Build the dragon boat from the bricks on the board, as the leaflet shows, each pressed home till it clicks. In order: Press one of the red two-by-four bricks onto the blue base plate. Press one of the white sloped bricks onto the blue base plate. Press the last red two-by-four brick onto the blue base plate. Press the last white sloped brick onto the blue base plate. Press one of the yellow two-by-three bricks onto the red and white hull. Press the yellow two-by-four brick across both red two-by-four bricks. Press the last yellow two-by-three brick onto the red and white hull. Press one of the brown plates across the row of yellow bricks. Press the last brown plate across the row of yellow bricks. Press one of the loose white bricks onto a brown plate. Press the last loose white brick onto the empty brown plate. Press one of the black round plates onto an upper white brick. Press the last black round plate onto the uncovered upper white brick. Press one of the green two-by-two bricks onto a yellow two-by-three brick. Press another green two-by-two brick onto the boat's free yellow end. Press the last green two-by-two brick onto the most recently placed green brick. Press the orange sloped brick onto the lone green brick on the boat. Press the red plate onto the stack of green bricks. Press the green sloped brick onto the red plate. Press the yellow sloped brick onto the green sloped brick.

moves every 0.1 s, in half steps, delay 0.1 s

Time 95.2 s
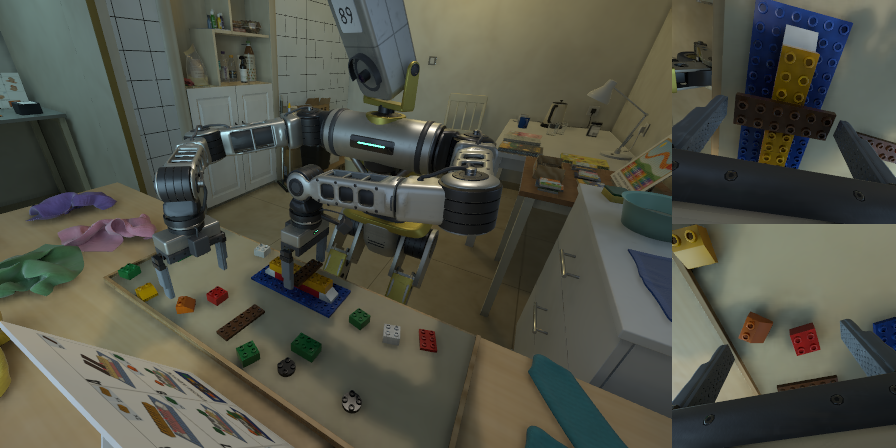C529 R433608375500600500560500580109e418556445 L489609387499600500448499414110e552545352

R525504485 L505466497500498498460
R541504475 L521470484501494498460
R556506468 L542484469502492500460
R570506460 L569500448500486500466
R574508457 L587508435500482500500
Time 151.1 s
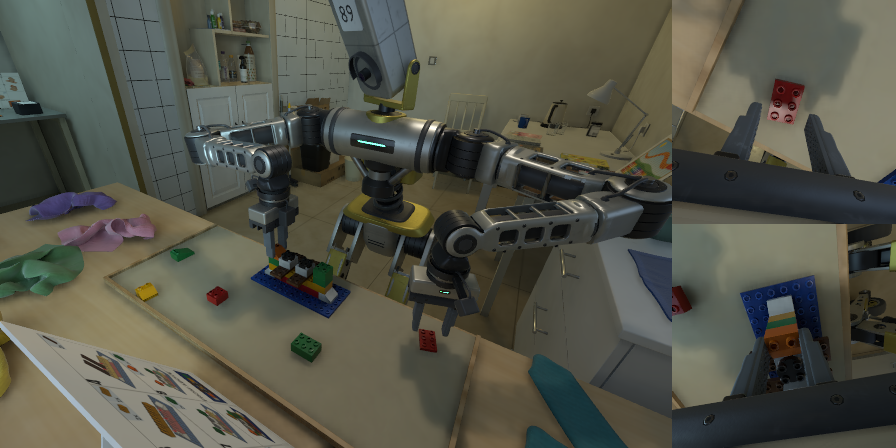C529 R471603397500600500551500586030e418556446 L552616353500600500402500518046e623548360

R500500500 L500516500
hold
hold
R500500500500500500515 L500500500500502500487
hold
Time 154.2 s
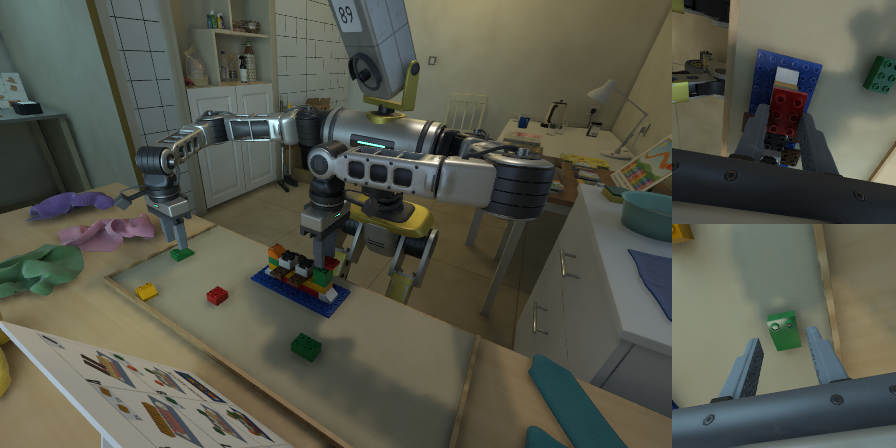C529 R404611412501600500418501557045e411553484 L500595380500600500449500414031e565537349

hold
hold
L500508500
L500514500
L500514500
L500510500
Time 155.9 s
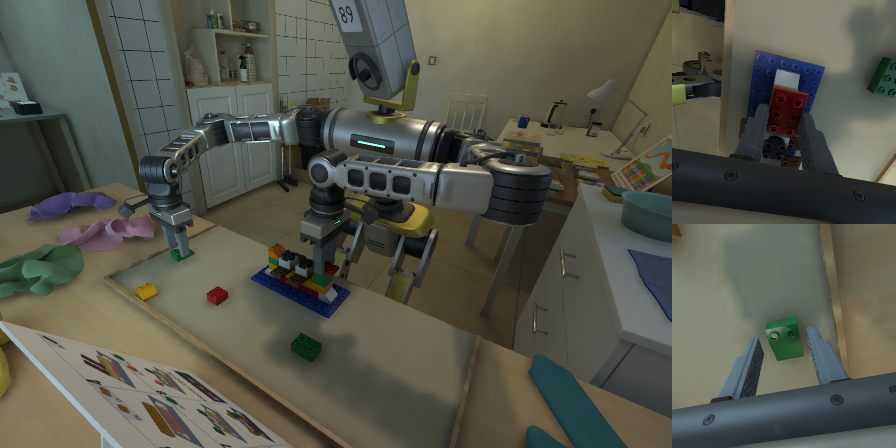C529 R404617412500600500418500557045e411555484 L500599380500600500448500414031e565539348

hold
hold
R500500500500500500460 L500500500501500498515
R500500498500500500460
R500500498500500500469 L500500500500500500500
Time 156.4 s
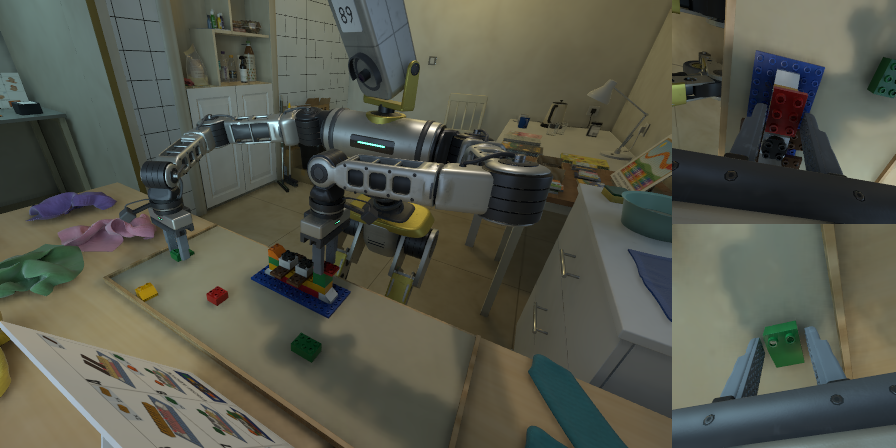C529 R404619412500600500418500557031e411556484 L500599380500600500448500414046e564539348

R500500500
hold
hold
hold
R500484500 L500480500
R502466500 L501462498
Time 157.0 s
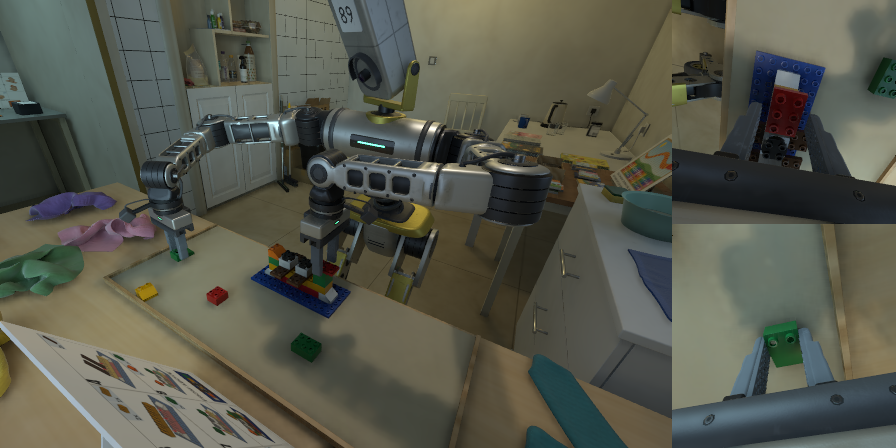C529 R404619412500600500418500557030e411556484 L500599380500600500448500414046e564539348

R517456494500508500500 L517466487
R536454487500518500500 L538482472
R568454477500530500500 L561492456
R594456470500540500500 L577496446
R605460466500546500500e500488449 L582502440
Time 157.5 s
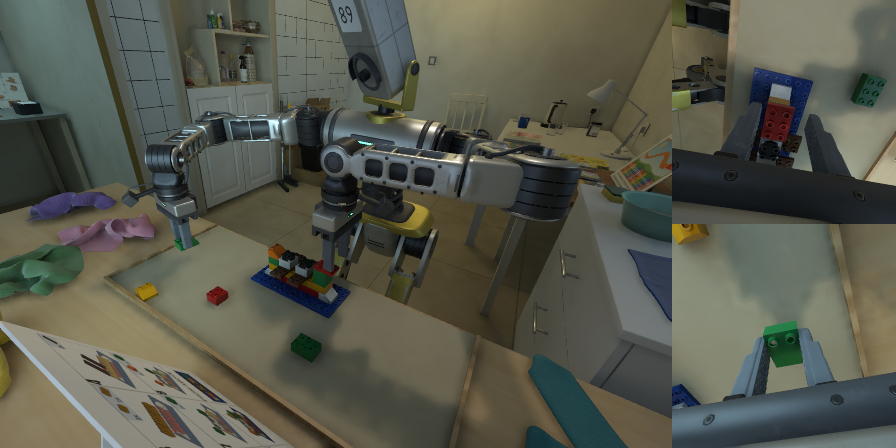C529 R413608409500600500426500568030e411553482 L508592374500600500449500414046e575536347

R607466465502550500500e501492440 L584506440
R607470465502550500500e505498431 L584506440
R609474465500550498500e510498425 L584506440
R608474463500552498500 L583508438
R608476463500552500500 L580510441
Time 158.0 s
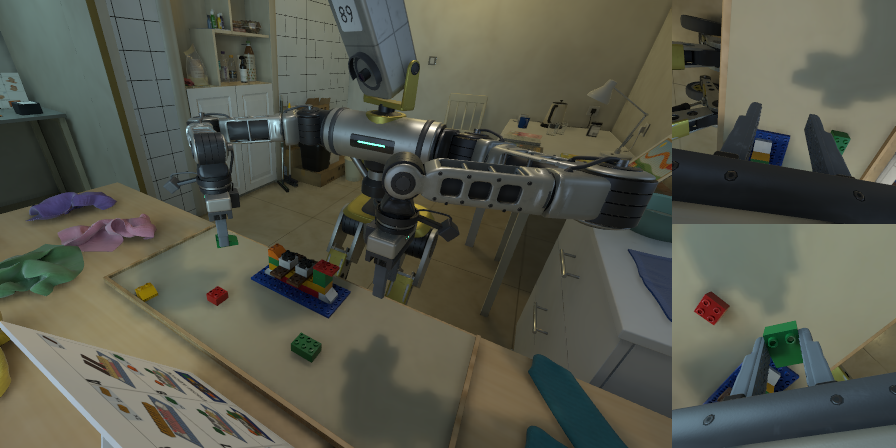C529 R442598399500600500464500593030e412552464 L531593357500600500448500414046e603539350

R611480464500552500500 L568508450
R611480464500552500500 L554506462
R611480464500552498500 L537504474
R611484464500550498500 L523504484
R609486465498550500500 L510502491
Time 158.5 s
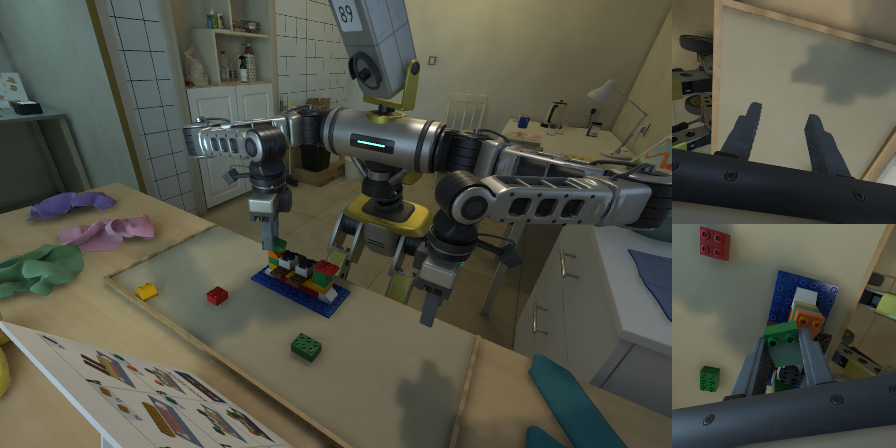C529 R473592389500600501512499599030e422550438 L548595345500600500448500414046e619542357

R607490465498550500500e568464425 Le502498501
R585498470500542498500e556466445
R559506479500530498500e541484465
R531512490e520502483 Le500498500
R510514498
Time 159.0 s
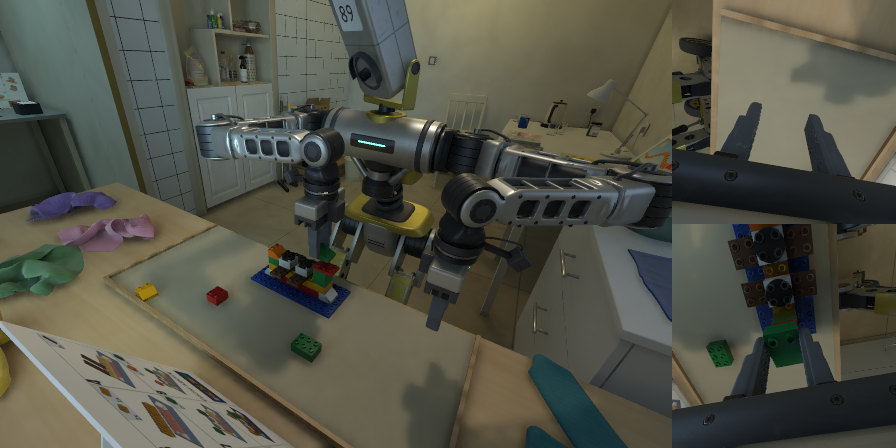C529 R498591381500600500550500587030e438544420 L549596344500600500448500414046e620542358

R500510500
R498506500500500500500
hold
hold
R500508498500502500500
R500516498
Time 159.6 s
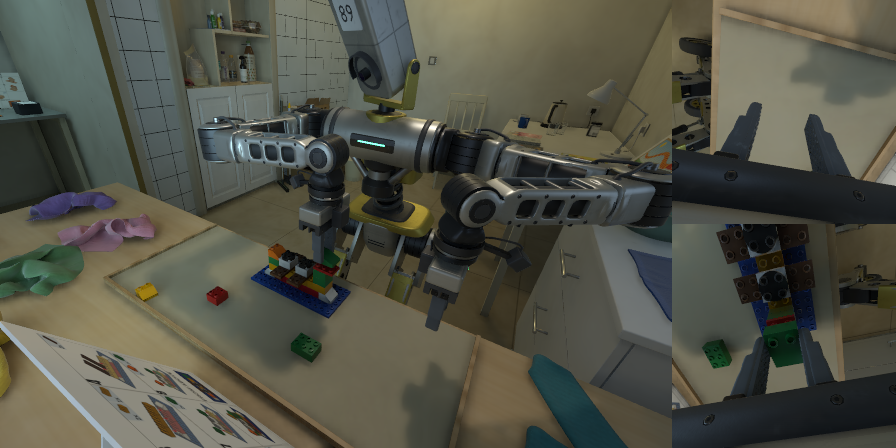C529 R499593380500600500551500586030e439545419 L549596344500600500448500414046e619542358

R500516498
R500510500
R500512500
R500518500
R500524500500500500500 L500500500
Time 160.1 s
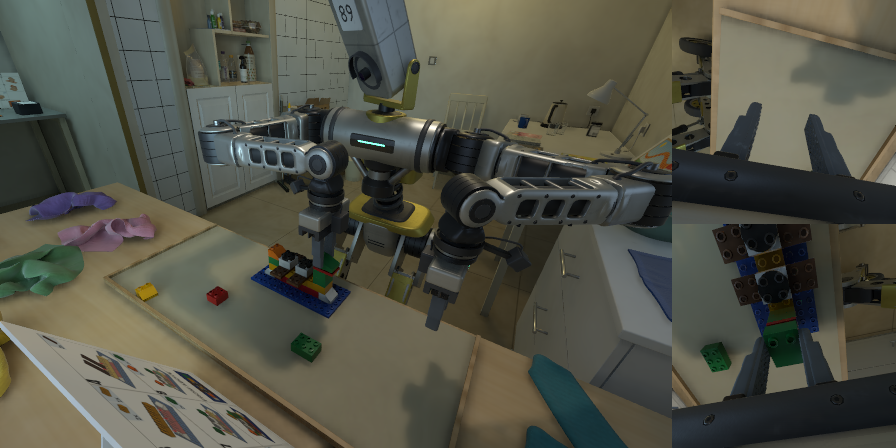C529 R499595380500600500552500585030e439547419 L549595344500600500448500414046e619542358

R500532500
hold
hold
R498524500
hold
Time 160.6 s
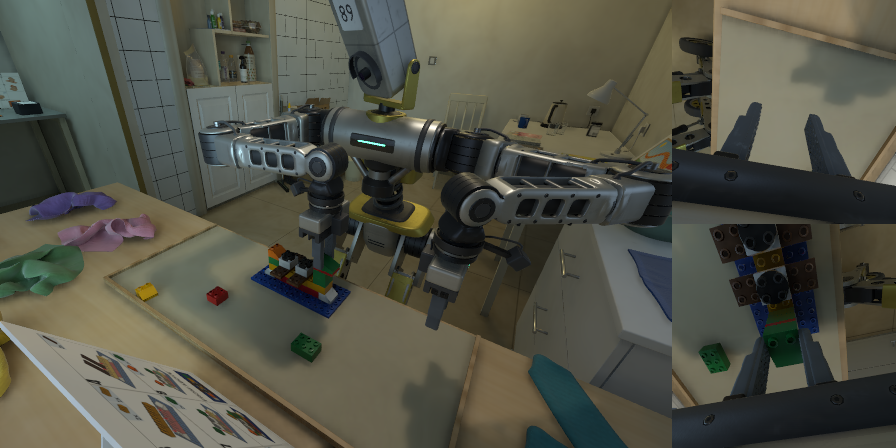C529 R499597380500600499552500585030e439548419 L549595344500600500448500414046e619542358

R498522500
R498512500
R498502500500500500515
R498500500
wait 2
R500496500
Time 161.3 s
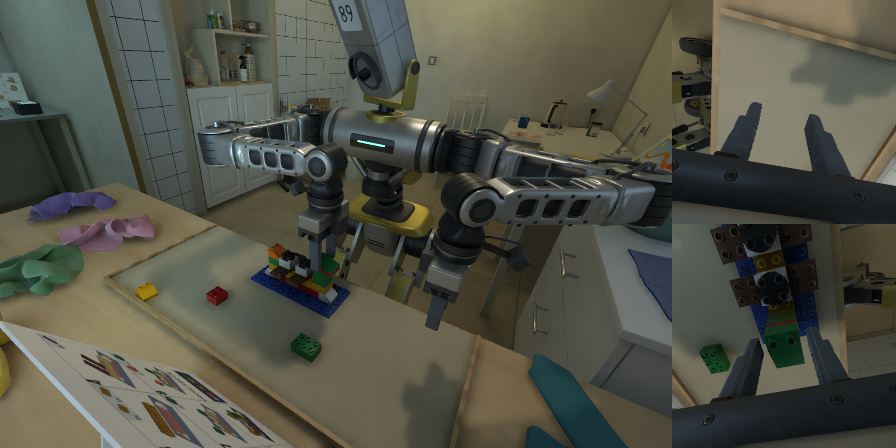C529 R499597380501600499552500585045e438548420 L549595344500600500448500414046e620542358

R500480500
R498466500500504502500
R481468499500518502500
R462480497500538500500
R437494497502558500500
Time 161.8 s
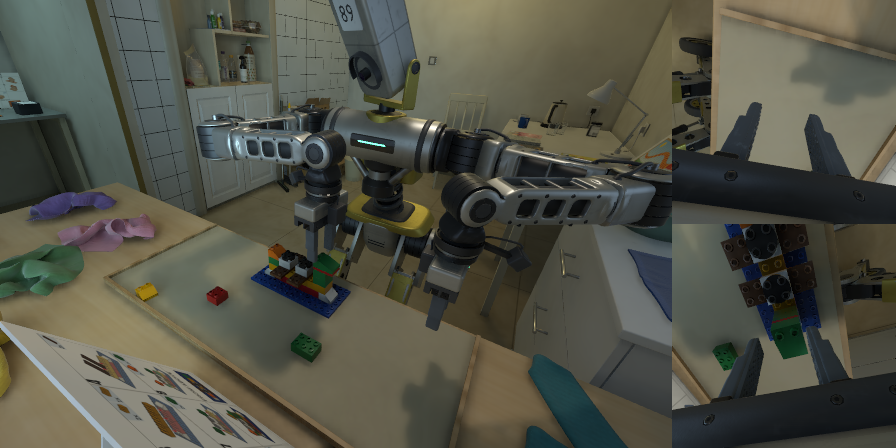C529 R496590380500600499560501580045e438544420 L549595344500600500448500414046e620542358

R423504497500574500500
R417512496500582500500
R415516497500582500500
R415516497500582500500
R417516496500582500500
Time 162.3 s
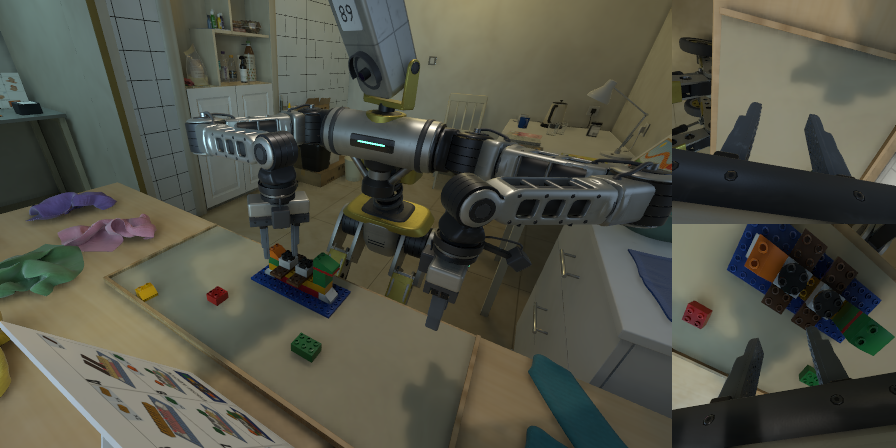C529 R474592379500600500598500519045e427545431 L549595344500600500448500414046e620542358

R417518496500582500500
R415520497500580500500
R415520497500580500500
R415520497500582502500
R417520496500582502500
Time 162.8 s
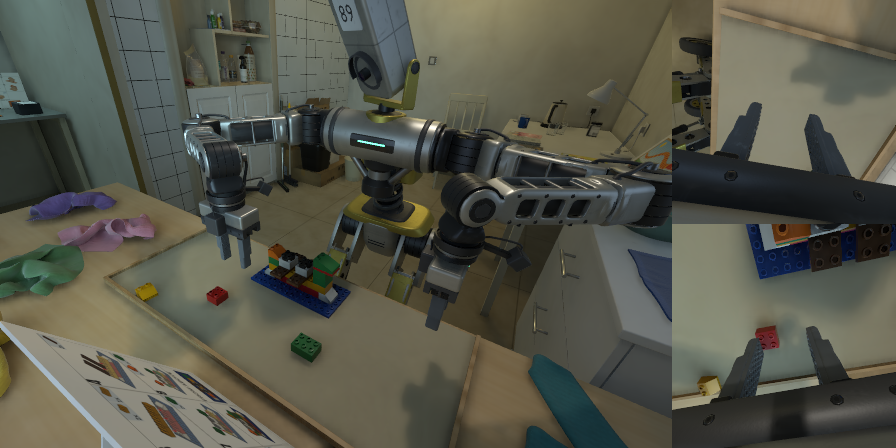C529 R451598378501600500583499444045e419548442 L549595344500600500448500414046e620542358

R417520496500582500500
R415522497500582500500
R415522497500580500500
R417522496500580502500
R417522496500582502500
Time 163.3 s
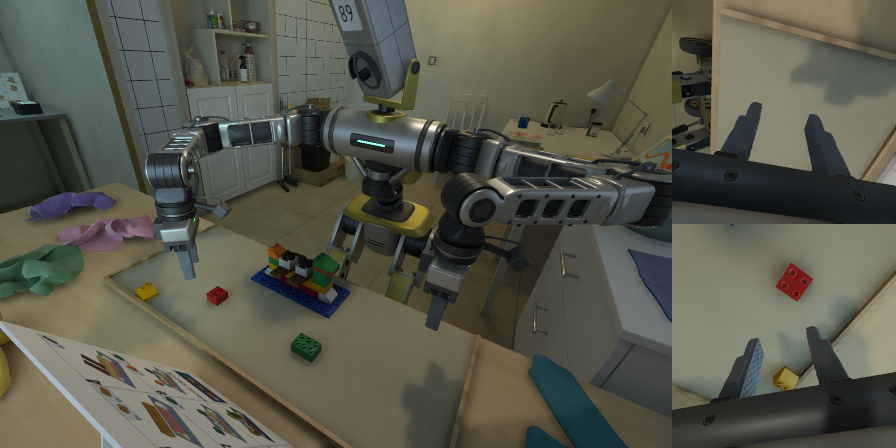C529 R427604378501600500519500402045e416551449 L549595344500600500448500414046e620542358

R417522496500582500500
R419522496498580500500
R431520497499568502500
R446516497500552502500
R462510497500534500500
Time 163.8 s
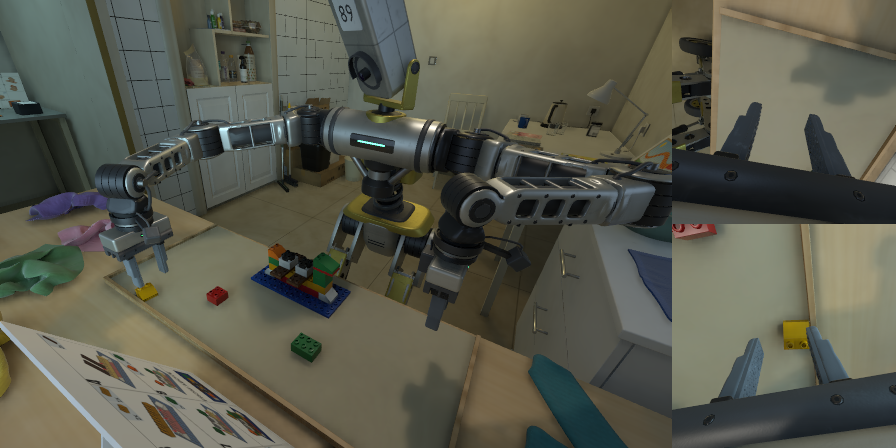C529 R406609377500600500449500414045e417553449 L549595344500600500448500414046e620542358

R477506500500522500500
R490502500
hold
hold
R498518500
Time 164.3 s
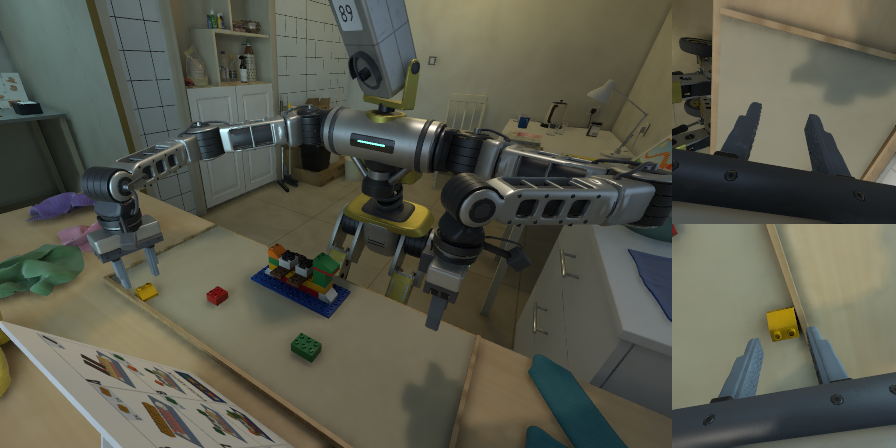C529 R402611377500600500438500422045e417554447 L549595344500600500448500414046e620542358

R496534501500502500500
R498536500
R502528500
R502516500
hold
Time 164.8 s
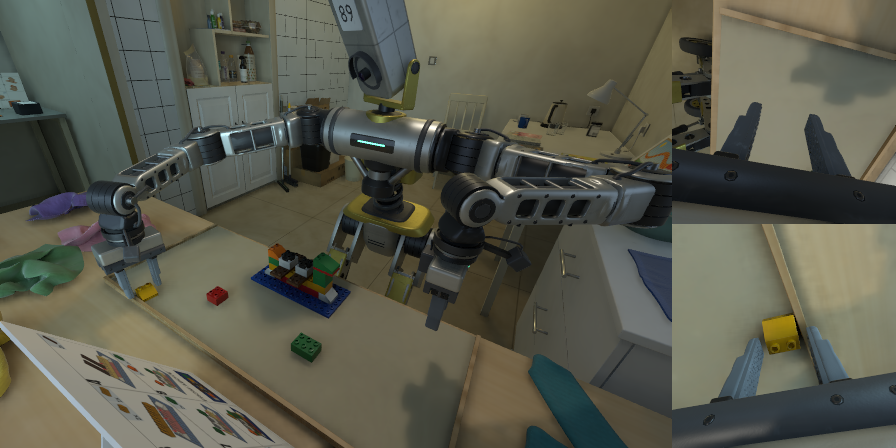C529 R402618377500600500437500422045e418557447 L549595344500600500448500414046e619542358

hold
R500500500500500500460
R500500500500500500460
R500500500500500500460
hold
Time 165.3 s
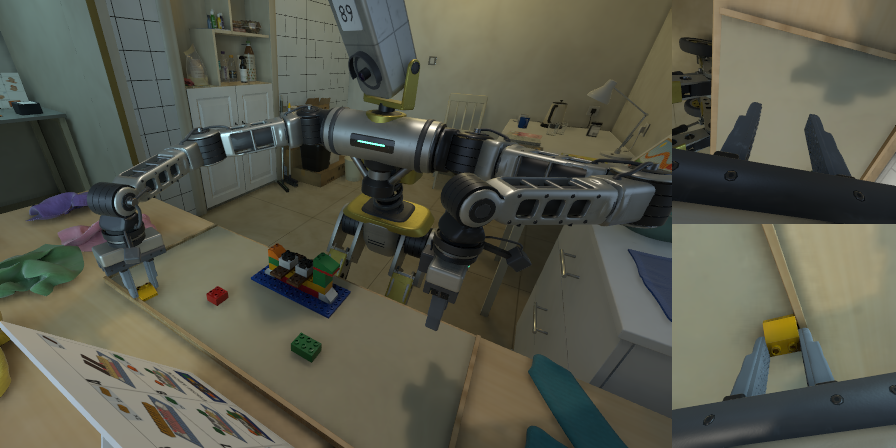C529 R401618377500600500437500422030e418557447 L549595344500600500448500414046e619542358

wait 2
R500482500
R502466500500496500500e496478501
R519462501500480500500
R540466502500460500500
R563468503500440500500
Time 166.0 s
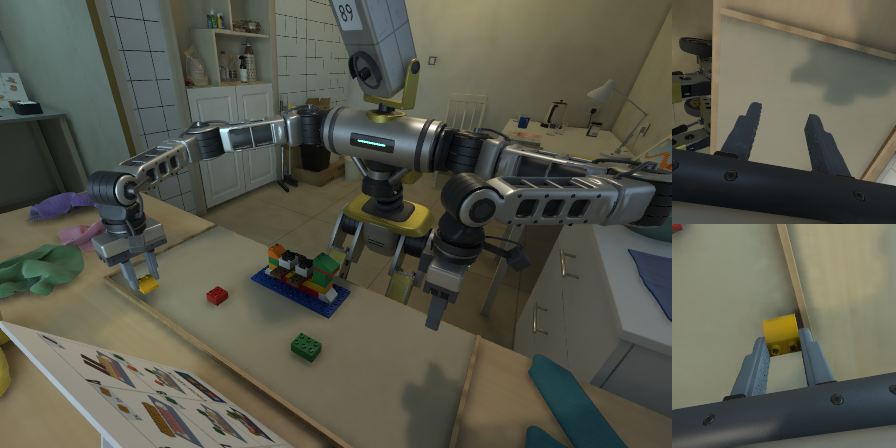C529 R404612377500600500446500416030e417554447 L549595344500600500448500414046e619541358

R580466505500424500500
R586468505500416500500
R584470506500416500500
R585472503500416500500
R585472503502416500500
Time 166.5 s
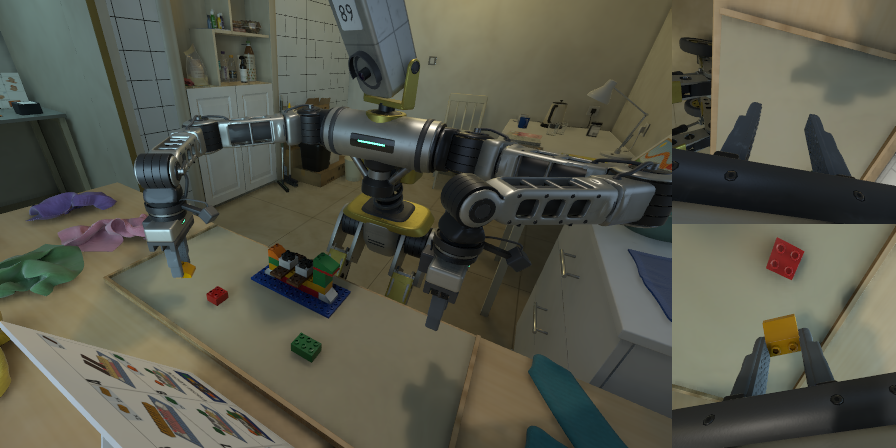C529 R426603378499600499518500402030e416550450 L549595344500600500448500414046e619541358

R586472505501416498500
R586472505501416498500
R585474503500414500500
R585476503500414500500
R586476505500416500500e517484467
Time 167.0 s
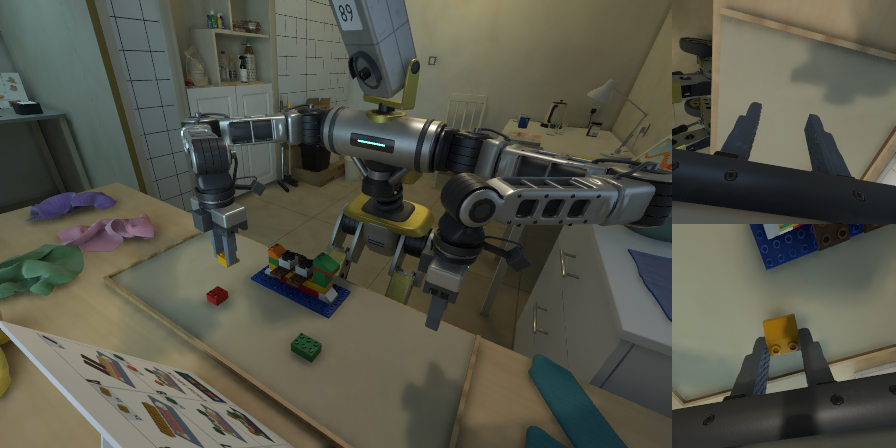C529 R450595379500600500584500446030e418548444 L549595344500600500448500414046e619541358

R586476505500416500500e522484464
R586476505502416500500e525484461
R585476503501416498500
R586478505500416498500
R586480505500416500500
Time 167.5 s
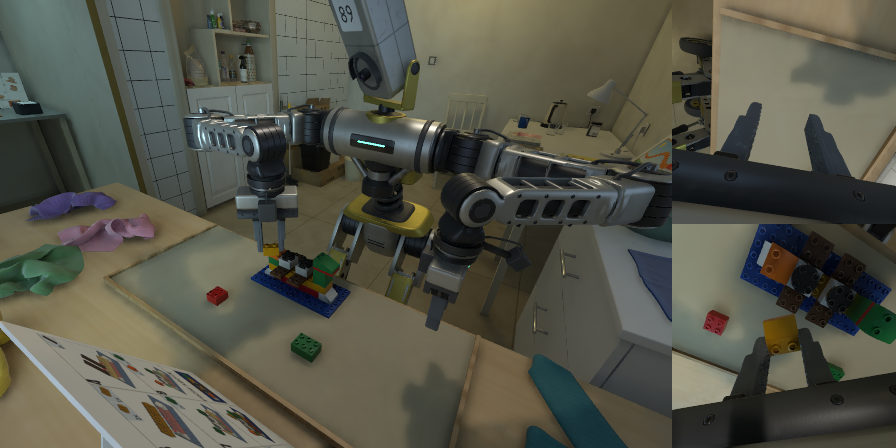C529 R474589380500600500597500524030e425544434 L549595344500600500448500414046e619542358

R586482505500416500500
R581484504500418500500
R565492502500434500500
R546502501500454498500
R525510500500476498500
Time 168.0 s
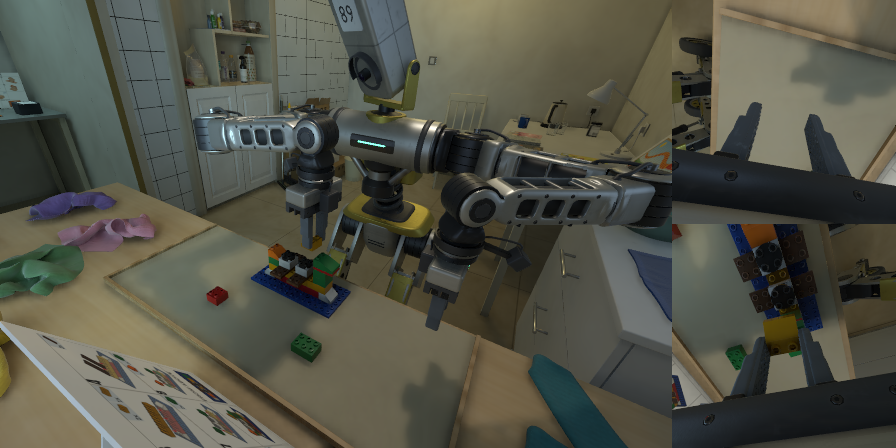C529 R495585381499600500557500582030e435542422 L549595344500600500448500414046e619542358

R508514500
R500510502
hold
hold
hold
R500510500
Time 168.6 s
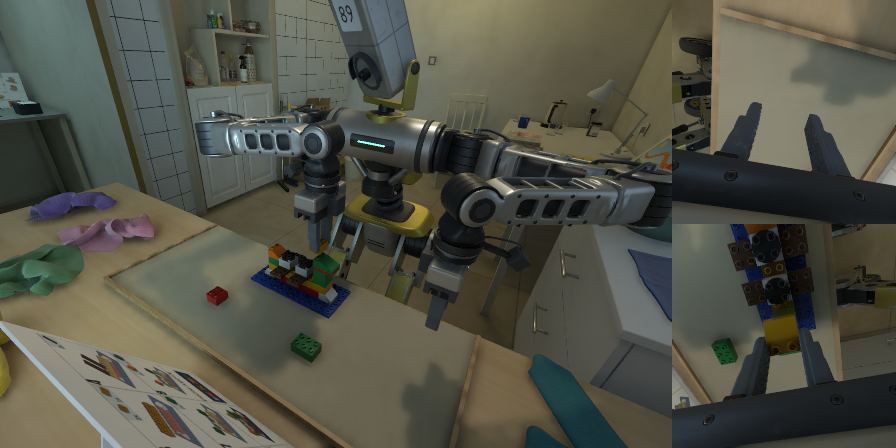C529 R497587382500600499552500586030e437543421 L549595344500600500448500414046e619542358

R500518500502500501500
R500516500
R500508500
R500508500
R500512500
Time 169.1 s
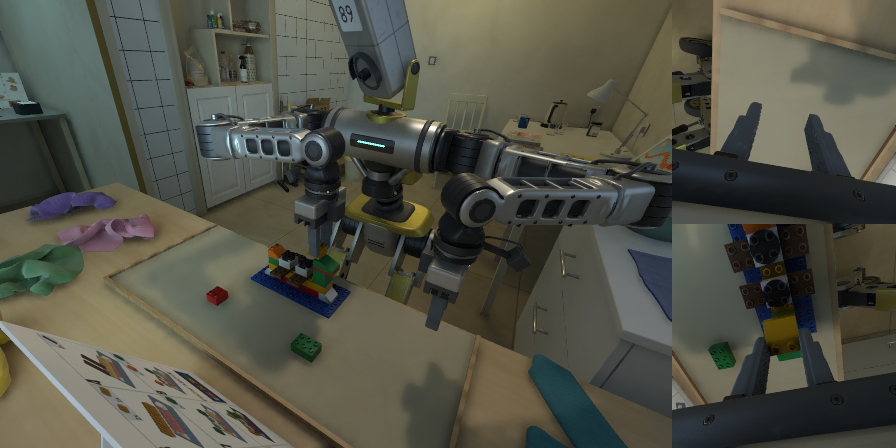C529 R497590382500600500552500586030e437544420 L549595344500600500448500414046e620542358

R500518500
R500522500500500500500
hold
hold
R500510500
R500498500
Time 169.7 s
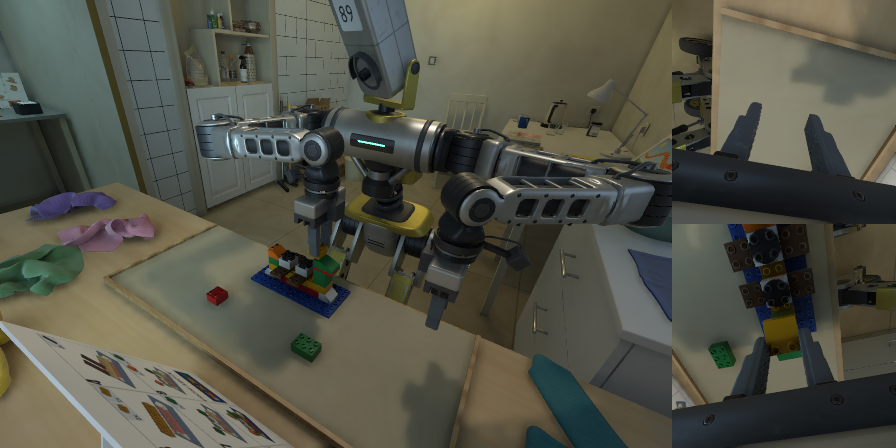C529 R497590382500600500552500586030e437544421 L549595344500600500448500414046e619542358

R502492501
R506490500
hold
hold
R500498500
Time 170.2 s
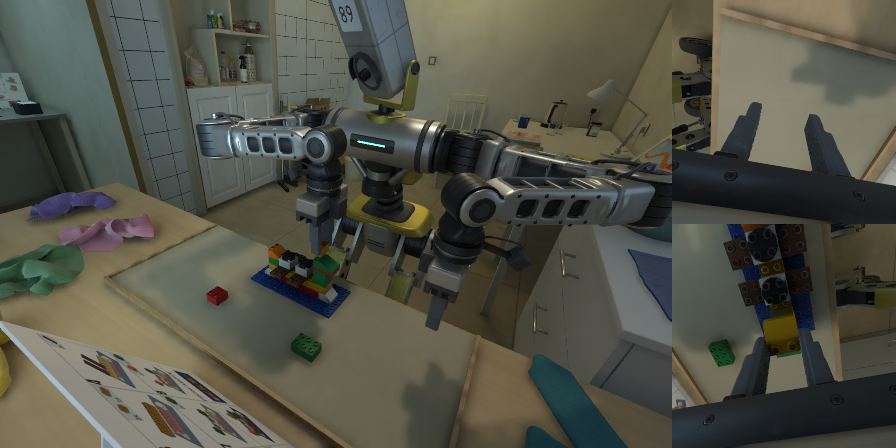C529 R498589382500600500552500586030e438544420 L549595344500600500448500414046e620542358

hold
hold
hold
R498504499
R495506497
R498506499
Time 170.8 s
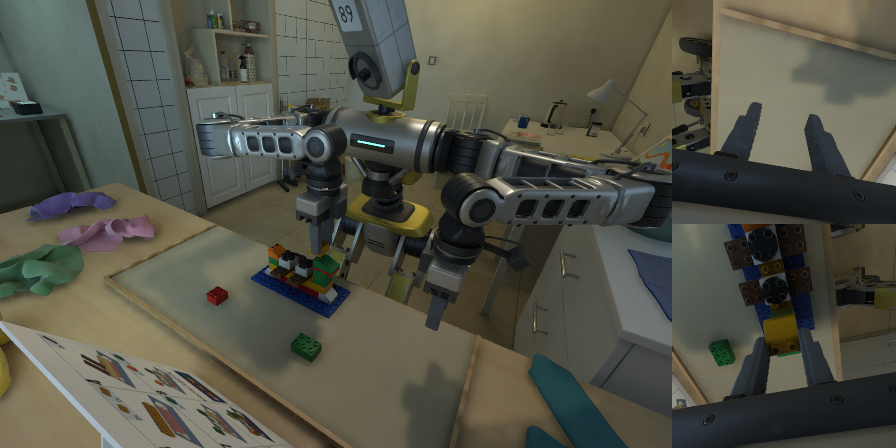C529 R497589382500600500552500586030e438544420 L549595344500600500448500414046e619542358

R500508500
R500510500
R500510500
R500512500
R500514500
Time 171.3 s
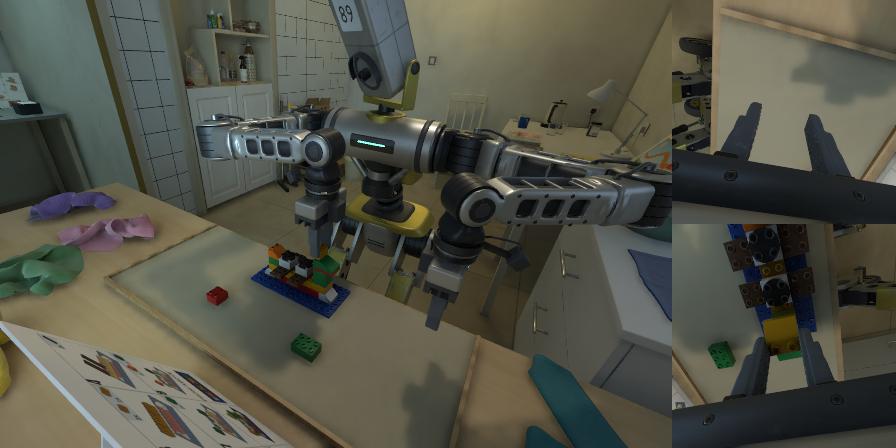C529 R497590381500600500552500586030e437544420 L549595344500600500448500414046e619542358

R500510500
hold
hold
R500516500
R500520500
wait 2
R500510500
R500502500500500500515
R500500500
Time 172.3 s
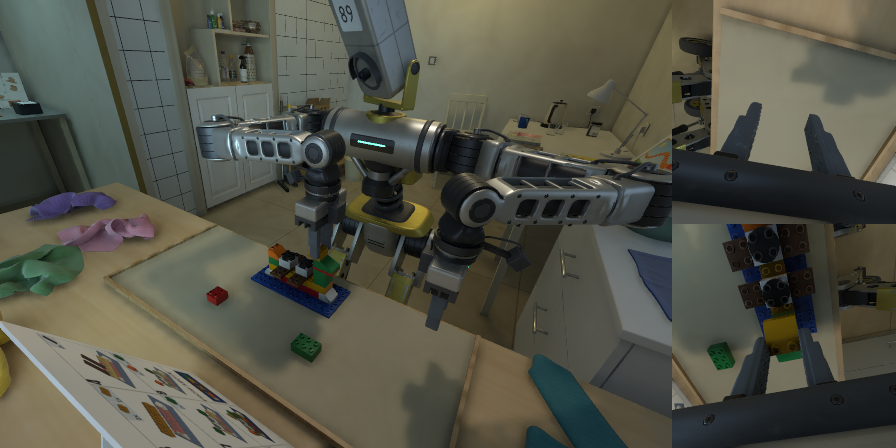C529 R497591381500600501552500586033e437545420 L549596344500600500448500414046e620542358

hold
hold
R500496500
R500480500
R496464501498500500540
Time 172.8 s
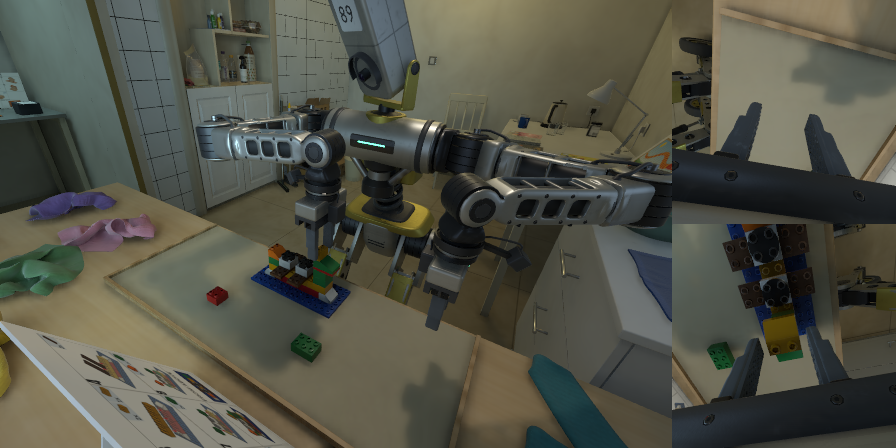C529 R497590382500600501552500586045e437545420 L549595344500600500448500414046e620542358

R483458506498500500540
R465460517500500500540
R441458527502500500515e454458548
R422454536e444456565
R416452542e443464576
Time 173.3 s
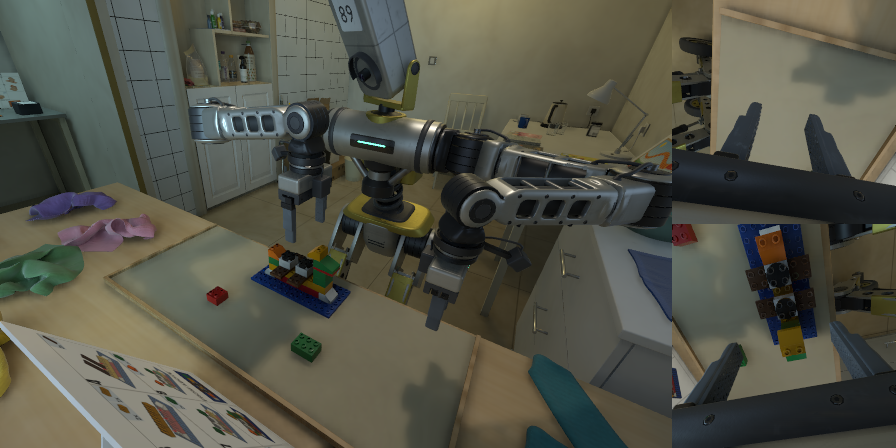C529 R487578386500600500552500585090e432537426 L549595344500600500448500414046e620542358

R416454542e448466581
R413456540500500500500e454476581
R411458541e461478584
R412458543e469476584
R416460542e477476582
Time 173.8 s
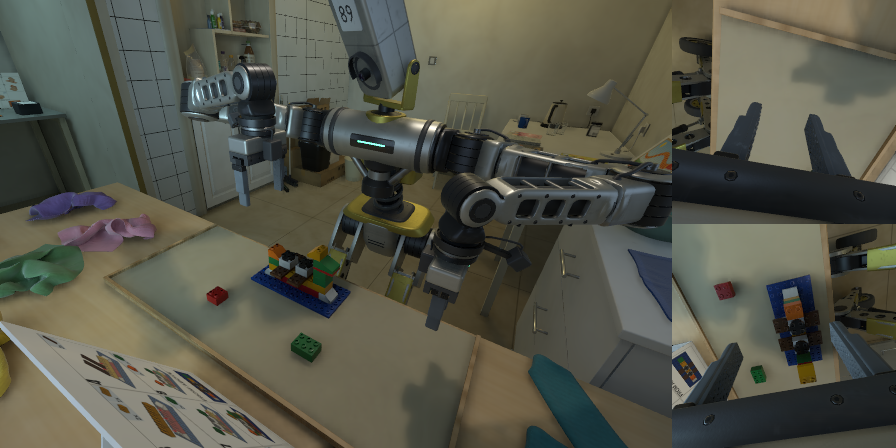C529 R463566398500600499552500586090e418529449 L549595344500600500448500414046e620542358

R428468534e484482570
R443474527e492490549
R461482518e495496530
R476488510
R489496505
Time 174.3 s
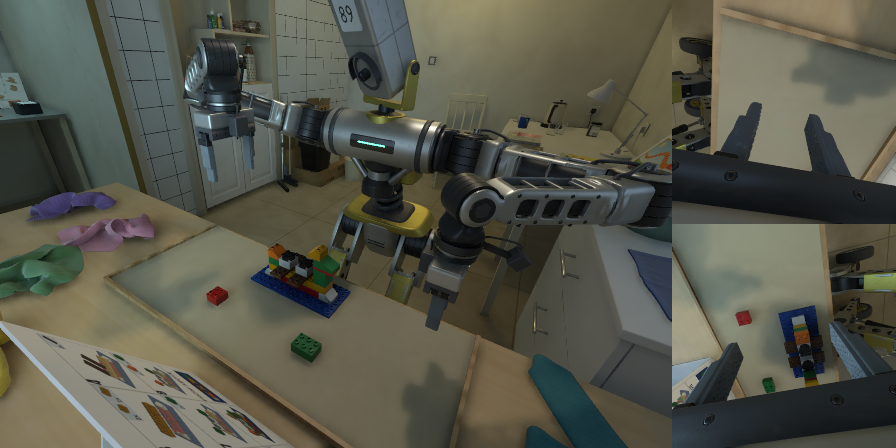C529 R447558406500600500552500586090e414525466 L549595344500600500448500414046e620542358

hold
hold
R500500500
hold
hold
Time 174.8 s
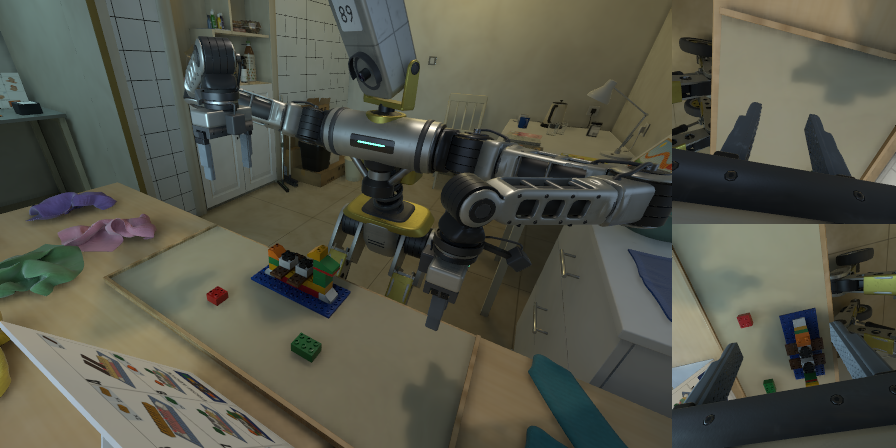C529 R446558406500600500552500586090e414525467 L549595344500600500448500414046e620542358

hold
hold
hold
hold
hold
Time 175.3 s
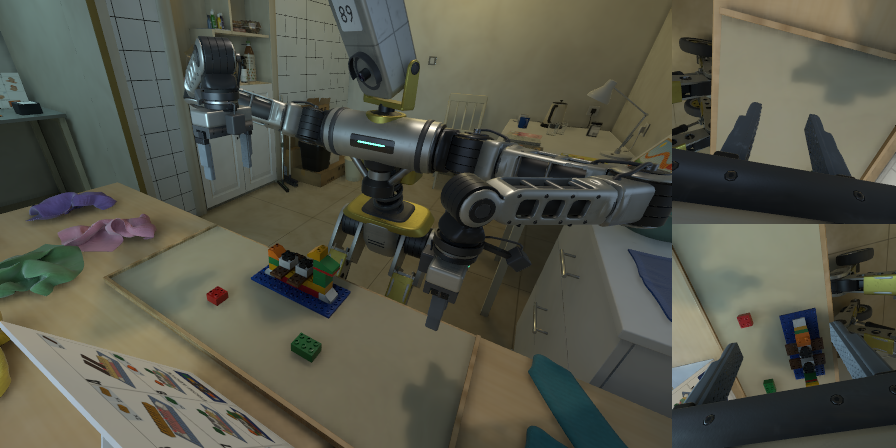C529 R446558406500600500552500586090e414525467 L549595344500600500448500414046e619542358

done
